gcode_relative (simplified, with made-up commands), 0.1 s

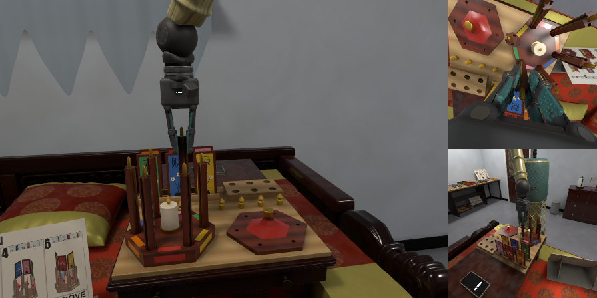R 755 -71 447, 0 0 -100, 40 92 0, 19. Base. Camera 166 191 599, 82 -52 -25, -54 -84 -1

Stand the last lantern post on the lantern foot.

G91 G1 X0.1 Y-0.7 Z-7.7 A0.0 B0.0 C-0.3 S9.9
